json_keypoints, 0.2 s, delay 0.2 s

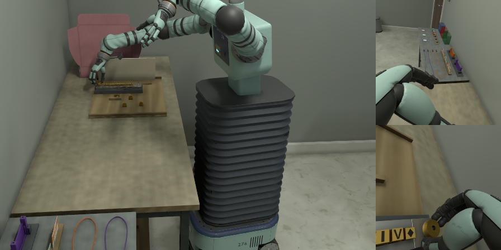R 605 -367 62, -1 -1 -100, 82 57 -1, 27, tips 12 19 104, 17 59 105, 3 59 105. L 484 234 458, 76 -17 -63, -2 -97 24, 81, tips 13 10 103, 18 -89 104, 3 -89 105. Base. Camera 718 1663 860, -24 -85 -46, -96 26 2
{"right": {"points": [605.8, -366.3, 182.4, 585.7, -380.5, 62.6, 624.7, -353.5, 62.3], "thumb": [12.0, 18.9, 104.3], "index": [17.4, 58.7, 104.9], "middle": [2.9, 59.3, 105.2]}, "left": {"points": [392.7, 253.9, 533.3, 483.1, 184.7, 470.2, 485.0, 282.4, 446.1], "thumb": [12.7, 10.3, 103.3], "index": [17.8, -89.0, 104.3], "middle": [3.4, -89.5, 105.3]}, "base": [0.0, 0.0, 0.000]}

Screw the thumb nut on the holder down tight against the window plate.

{"right": {"points": [605.5, -366.3, 179.3, 595.2, -380.9, 59.3, 615.9, -350.9, 59.4], "thumb": [13.0, 23.9, 104.3], "index": [17.4, 55.8, 105.0], "middle": [3.6, 51.2, 105.3]}, "left": {"points": [393.3, 254.2, 533.1, 483.6, 185.0, 470.0, 485.5, 282.7, 445.8]}, "base": [-0.1, 0.0, 0.000]}
